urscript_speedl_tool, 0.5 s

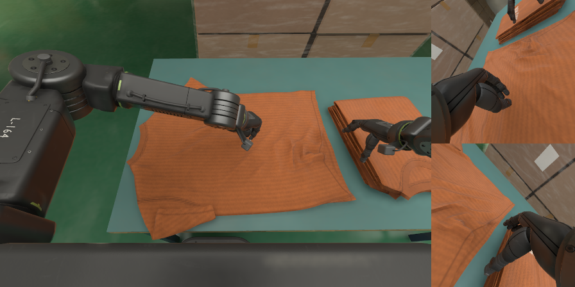R 398 456 282, 0 100 0, -9 0 100, 81, tips 12 -11 103, 18 89 104, 3 89 105, -10 90 102, -24 88 86. L 96 468 311, 0 100 -1, -77 0 -63, 6, tips 13 -30 104, 18 -49 105, 4 -48 105, -10 -49 102, -23 -50 92. Base. Head 0 58. Camera 546, 0 85 53, 100 0 0

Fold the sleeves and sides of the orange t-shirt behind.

speedl(in_tool([0.000, 0.000, -0.001, 0.00, 0.00, 0.00]), a=5) # right
rq_move(0) # right
set_thumb([0.000, 0.000, 0.000]) # right
set_index([0.000, 0.000, 0.000]) # right
set_middle([0.000, 0.000, 0.000]) # right
set_ring([0.000, 0.000, 0.000]) # right
set_little([0.000, 0.000, 0.000]) # right
speedl(in_tool([-0.223, 0.014, -0.016, 0.01, 0.00, -0.42]), a=5) # left
rq_move(233) # left
set_thumb([0.000, 0.000, 0.000]) # left
set_index([0.000, 0.000, 0.000]) # left
set_middle([0.000, 0.000, 0.000]) # left
set_ring([0.000, 0.000, 0.000]) # left
set_little([0.000, 0.000, 0.000]) # left
set_base([0.000, 0.000, 0.000])
set_head([0.00, 0.00])
